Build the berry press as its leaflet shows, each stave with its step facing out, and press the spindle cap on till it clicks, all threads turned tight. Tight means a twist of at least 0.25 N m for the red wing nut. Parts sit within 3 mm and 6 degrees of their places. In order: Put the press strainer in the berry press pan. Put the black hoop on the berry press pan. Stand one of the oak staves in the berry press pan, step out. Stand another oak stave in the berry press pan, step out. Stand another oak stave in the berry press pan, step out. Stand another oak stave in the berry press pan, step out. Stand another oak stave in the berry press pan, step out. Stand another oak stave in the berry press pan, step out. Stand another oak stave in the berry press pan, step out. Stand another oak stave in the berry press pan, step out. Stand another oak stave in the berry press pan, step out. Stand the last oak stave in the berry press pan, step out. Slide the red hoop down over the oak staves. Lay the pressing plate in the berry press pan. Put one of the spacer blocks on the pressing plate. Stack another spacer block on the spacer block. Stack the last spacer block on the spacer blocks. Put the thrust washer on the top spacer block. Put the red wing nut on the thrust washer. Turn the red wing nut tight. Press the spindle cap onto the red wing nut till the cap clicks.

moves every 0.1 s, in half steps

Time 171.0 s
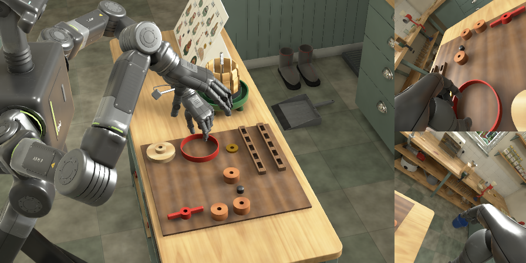C538 R493717538507600494600493505096t515488623i521606624m504606625r487607622l472604602e435715481 L488830655502600502431500572025t515481625i515425626m507456574r490459566l479461560e416756723

L496538474494502506500
hold
L499502498
hold
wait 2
L497498499t500504501i500494500m499500503
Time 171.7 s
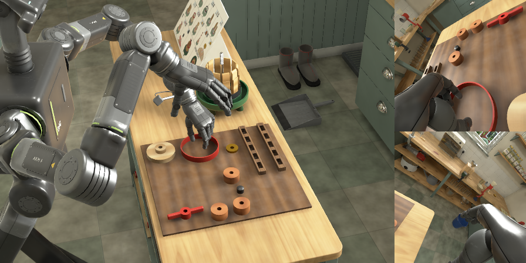C538 R493717538507600494600493505096t515488623i521606624m504606625r487607622l472604602e435715481 L488834653500600500431500572026t515481625i515425626m507456574r490459566l479461560e419759721

Lt500520501i501477497m499494516r500502508l500501503
Lt500539494i503463492m497464538r497483538l499497524
Lt499544486i505458485m498431534r496443548l495468544
Lt500535482i505467484m499422513r496420530l491426529
Lt500519486r499429500l490422501
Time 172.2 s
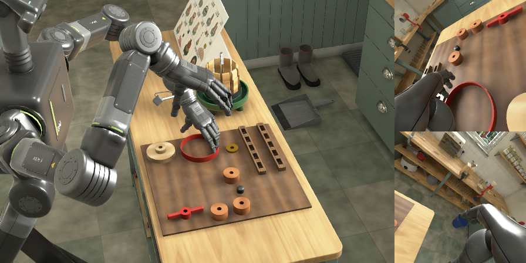C538 R493717538507600494600493505096t515488623i521606624m504606625r487607622l472604602e435715481 L488834653500600500431500572096t515532611i520374610m504381613r486395615l472409605e419759721

Lr502462489l494451483
Lr502485492l500484487
Lt500499500i500503502m500501501r501498499l502495494
L500506500i500503502m500500501r500501501l501497497
L498516501m500500501r500500501l500498498
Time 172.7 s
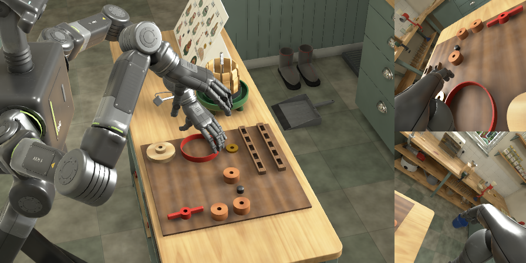C538 R492717538507600494600493505096t515488623i521606624m504606625r487607622l472604602e435715481 L488835653500600500431500572096t515535607i521373609m504371609r488372606l470377586e419759721

L497522499r500500501
L497522499t500496503i500502502m500502501
L499514498t500500501i500499500m500501501
Lt500498502i500501501m500502501r500501500l500499499
Lt500501500i500500499
hold
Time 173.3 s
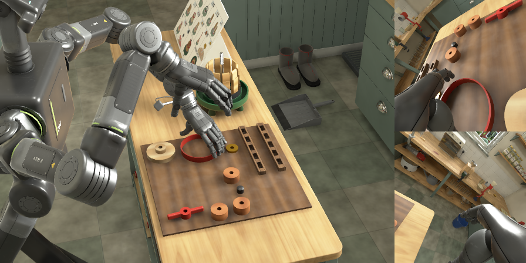C538 R493717538507600494600493505096t515488623i521606624m504606625r487607622l472604602e435715481 L488839653500600500431500572096t515533609i521374610m504373611r488372607l470377586e419761720

hold
Li500499500
hold
L498498501
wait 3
L497498499t500495504i500505504m500504504r500504503l501504505
Lt500490508i500511508m500510508r500509508l502509509
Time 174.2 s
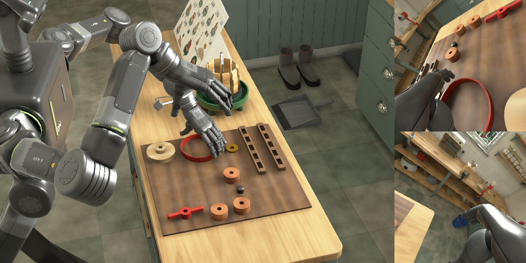C538 R493717538507600494600493505096t515488623i521606624m504606625r487607622l472604602e435715481 L488839654500600500431500572096t514532611i521376612m504375613r488375609l471380589e419761720

Lt501488508i500513509m500512509r500511509l501511510
Li500512508m500512508r500512508l501511509
Lt500495503i500505504m500512507r500513508l500511508
Lt500502499i500500499m500499499r500504503l500502502
Lt500500499i500502500m500498498
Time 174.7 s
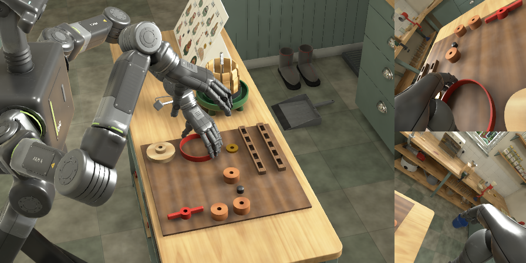C538 R492717537507600494600493505096t515488623i521606624m504606625r487607622l472604602e435715481 L488839653500600500431500572096t515525616i521385619m504386622r488390620l472394601e419761720

Lt500493502i500504500m500499497r500498498
Lt500492503i500506502m500504500
Lt500492504i500510505m500508503r500501500l500501500
L499498498t500491503i499511505r500504502l500503502
Lt500490503i499513505m500508503r500505503l500504503
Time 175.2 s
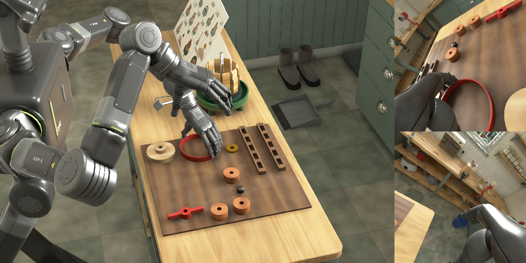C538 R492717538507600494600493505096t515488623i521606624m504606625r487607622l472604602e435715481 L488839654500600500431500572096t516522618i521386619m503386621r487390620l472393600e419761720

L497492499t499489504m501508503
L497474499i500513505r500502501
L500454500t497489503r500503501
L500446500
L499456498
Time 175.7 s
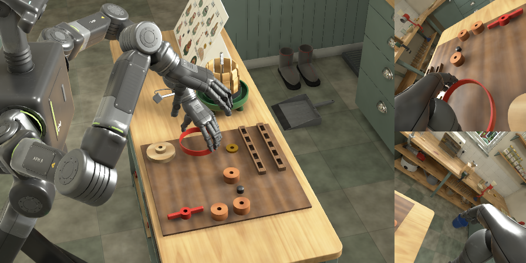C538 R493717538507600494600493505096t515488623i521606624m504606625r487607622l472604602e435715481 L488831654500600500431500572096t516521618i522386620m504386622r487390621l472396603e418758722

L499474498
hold
hold
hold
L503474517
L510448539
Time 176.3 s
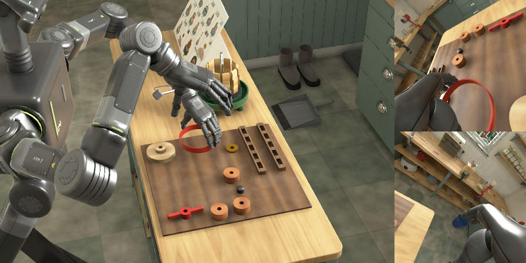C538 R493717538507600494600493505096t515488623i521606624m504606625r487607622l472604602e435715481 L488828655500600500431500572096t516521618i522386620m504386622r487390621l472396603e417756722

L517422567502498499500t497490503r501504501
L523412584
L528404595502496499500
L531400596
L532400595500496500500
